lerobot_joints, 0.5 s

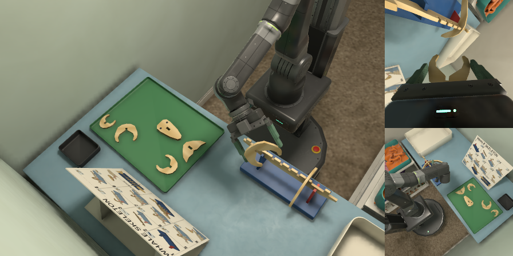R joints 1 16 97 65 66 -61, 476 148 225, 24 82 -52, -61 54 57, 106. Torso joints 355. Base. Camera 951 363 1185, -36 -39 -85, -65 75 -7
{"j1.pos": 1.0, "j2.pos": 16.3, "j3.pos": 96.6, "j4.pos": 64.6, "j5.pos": 65.7, "j6.pos": -60.9, "grip.pos": 96, "t1.pos": 355.0, "forward.pos": 0.0, "left.pos": 0.0, "turn_left.pos": 0.0}

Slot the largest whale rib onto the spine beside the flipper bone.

{"j1.pos": -8.7, "j2.pos": 13.5, "j3.pos": 96.8, "j4.pos": 56.0, "j5.pos": 61.7, "j6.pos": -69.4, "grip.pos": 85, "t1.pos": 355.0, "forward.pos": -0.1, "left.pos": 0.0, "turn_left.pos": 0.0}
